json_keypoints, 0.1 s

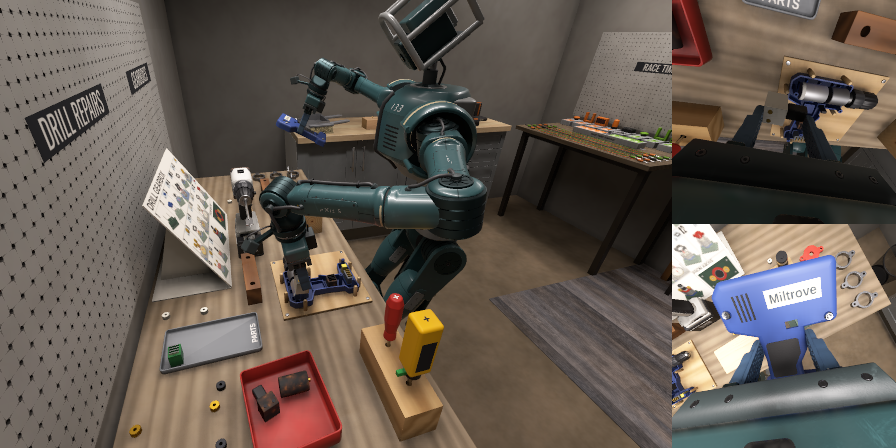R 405 -223 300, 41 0 -91, 0 -100 0, 57. L 355 403 128, -16 -15 -98, 26 -96 10, 54. Base. Camera 300 984 592, -2 -87 -50, -100 1 3
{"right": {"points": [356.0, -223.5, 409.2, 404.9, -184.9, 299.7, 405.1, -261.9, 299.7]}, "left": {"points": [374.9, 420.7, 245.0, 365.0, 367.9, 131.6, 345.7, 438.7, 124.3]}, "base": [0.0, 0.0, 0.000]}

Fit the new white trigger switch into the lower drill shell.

{"right": {"points": [355.9, -223.5, 409.4, 404.8, -189.8, 299.9, 405.0, -256.9, 299.9]}, "left": {"points": [347.5, 378.7, 241.0, 340.3, 326.9, 128.3, 323.3, 388.1, 119.5]}, "base": [-0.1, 0.2, 0.000]}
